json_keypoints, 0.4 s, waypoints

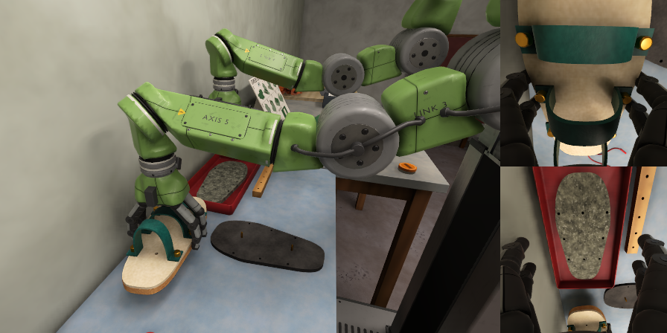R 554 -133 921, 0 0 -100, -100 2 0, 126, tips 18 -74 147, 18 74 147, -18 74 147, -18 -74 147. L 548 212 848, 0 0 -100, -99 -15 0, 113, tips 18 64 147, 18 -65 147, -18 -59 147, -18 59 147. Base. Camera 285 569 1224, 23 -85 -47, -96 -27 2
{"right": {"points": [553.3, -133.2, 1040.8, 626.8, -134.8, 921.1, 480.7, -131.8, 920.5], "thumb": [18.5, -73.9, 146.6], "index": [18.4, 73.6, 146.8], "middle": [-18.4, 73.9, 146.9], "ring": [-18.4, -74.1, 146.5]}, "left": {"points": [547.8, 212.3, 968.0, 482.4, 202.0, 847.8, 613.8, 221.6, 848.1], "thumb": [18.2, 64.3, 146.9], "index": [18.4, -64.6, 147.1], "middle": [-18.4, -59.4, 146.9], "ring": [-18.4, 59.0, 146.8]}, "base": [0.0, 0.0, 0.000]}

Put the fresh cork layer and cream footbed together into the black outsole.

{"right": {"points": [553.5, -132.6, 1040.6, 627.1, -134.1, 921.0, 481.1, -131.2, 920.3], "thumb": [18.5, -73.8, 146.7], "index": [18.4, 73.5, 146.9], "middle": [-18.4, 73.4, 146.8], "ring": [-18.4, -73.2, 146.4]}, "left": {"points": [492.5, 183.7, 970.2, 442.8, 152.0, 850.2, 541.9, 215.8, 850.2], "thumb": [18.2, 44.2, 148.9], "index": [18.4, -32.6, 149.1], "middle": [-18.4, -28.7, 147.0], "ring": [-18.4, 28.7, 146.7]}, "base": [-0.3, 0.6, 0.000]}
